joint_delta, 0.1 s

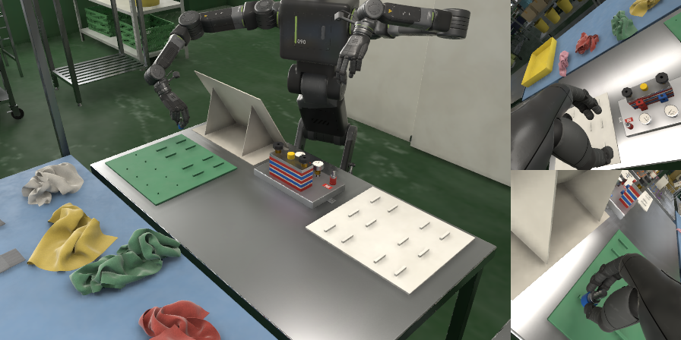R joints 64 73 -91 72 132 -62 -98, 393 -450 81, 0 0 -100, 21 98 0, 14, tips 15 34 124, 24 63 125, 6 62 125, -10 41 58, -21 41 52. L joints 116 69 -94 128 82 -76 51, 398 239 384, 0 0 -100, -98 17 0, 49, tips 15 -15 124, 24 -79 125, 6 -79 125, -10 -40 66, -22 -39 59. Torso joints 379. Base. Camera 1907 625 968, -77 -37 -52, -42 91 -2

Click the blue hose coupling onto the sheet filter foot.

R504504502505497495506486t502522492i497488496m500490496r499501498l500500500 L500500500500500500500499t500500500i500500500m500499500r500500500l500500500 B500500500
